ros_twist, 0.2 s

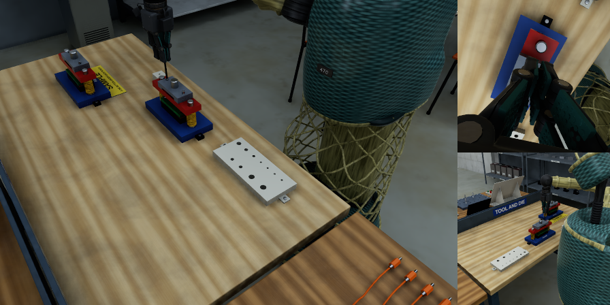R 572 -357 1033, 0 0 -100, -100 -6 0, 4. Base. Camera 1162 624 1632, -50 -56 -67, -75 66 1

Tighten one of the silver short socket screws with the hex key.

twist: {linear: {x: 0.005, y: 0.003, z: 0.000}, angular: {x: 0.00, y: 0.01, z: 0.54}}
gripper: {position: 0.000}
cmd_vel: {linear: {x: 0.000, y: 0.000}, angular: {z: 0.00}}
